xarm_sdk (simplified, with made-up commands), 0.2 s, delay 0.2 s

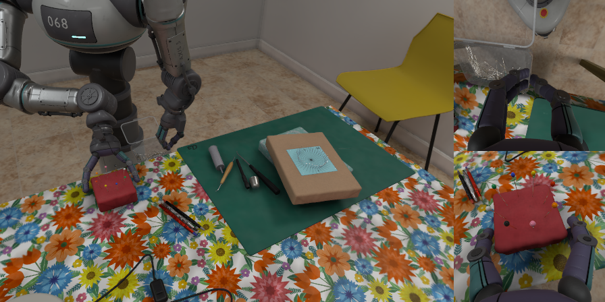R 339 160 17, 72 40 -57, 49 -87 0, 83, tips 0 -47 96, 8 47 97, -8 47 96. L 184 226 3, 2 -19 -98, -67 72 -16, 0, tips 0 4 96, 8 -4 96, -8 -4 96. Camera 732 415 471, -76 -7 -64, -15 99 7
right.set_servo_cartesian([339.4, 160.1, 16.9, 179.8, -55.3, 29.5])
right.set_gripper_position(845)
right.move_thumb(0.0, -47.4, 96.2)
right.move_index(7.6, 46.6, 96.8)
right.move_middle(-7.6, 46.7, 96.4)
left.set_servo_cartesian([184.5, 226.5, 3.0, -171.0, -6.6, -138.2])
left.set_gripper_position(0)
left.move_thumb(0.0, 4.5, 95.9)
left.move_index(7.6, -3.9, 96.2)
left.move_middle(-7.6, -3.7, 96.5)

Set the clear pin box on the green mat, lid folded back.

right.set_servo_cartesian([325.0, 152.3, 29.4, 179.8, -55.3, 29.5])
right.set_gripper_position(850)
right.move_thumb(0.0, -50.5, 96.2)
right.move_index(7.6, 48.8, 97.0)
right.move_middle(-7.6, 48.9, 97.2)
left.set_servo_cartesian([186.3, 227.1, 27.6, -170.6, -8.7, -140.6])
left.move_thumb(0.0, -10.5, 87.9)
left.move_index(7.6, 8.3, 89.1)
left.move_middle(-7.6, 10.3, 88.4)
